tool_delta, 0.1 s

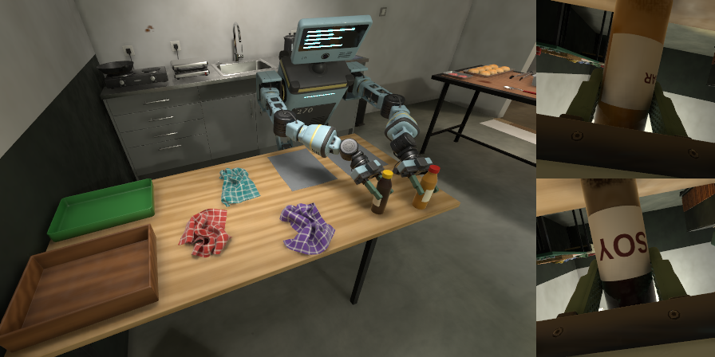R 387 591 702, 45 41 -79, 87 1 50, 47. L 550 597 719, 16 42 -89, 98 1 18, 47. Base. Camera 681, -2 59 81, 100 4 0

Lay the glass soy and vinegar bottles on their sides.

R497500496500500500490 L497500497500500500490 B500500500
